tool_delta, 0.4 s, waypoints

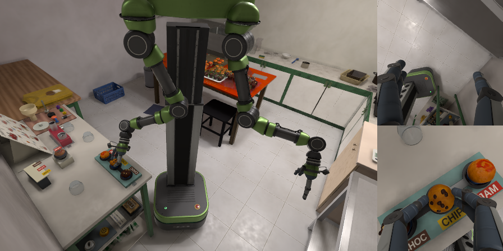R -403 955 795, -47 87 -18, -37 0 93, 44, tips 0 -30 145, 12 30 147, -12 32 147. L 636 855 601, 2 100 -3, -21 -2 -98, 126, tips 0 75 145, 12 -74 147, -12 -74 147. Base. Camera 1022, 3 63 78, 100 -5 0

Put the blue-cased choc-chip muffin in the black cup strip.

R497500505500500500498t500502500i500498499m500499500 L500500500500500500500 B500500500
